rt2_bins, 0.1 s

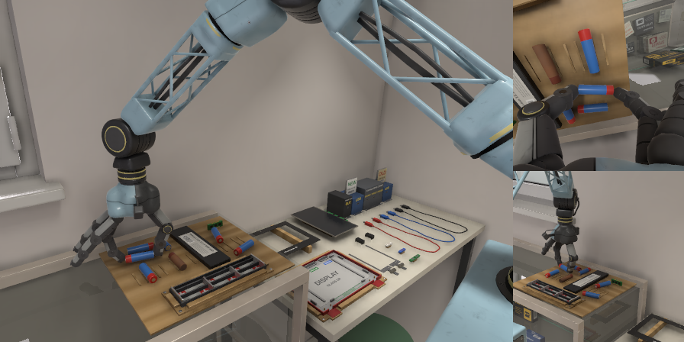R 796 221 32, 1 3 -100, 42 91 3, 61, tips 0 -47 176, 30 125 156, 0 37 179, -30 125 156. Camera 106 544 465, 65 -69 -31, -73 -69 1

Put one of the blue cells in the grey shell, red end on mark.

0 125 127 135 128 128 130 178 128 128 128 128 128 128 128 128 128 128 128 128
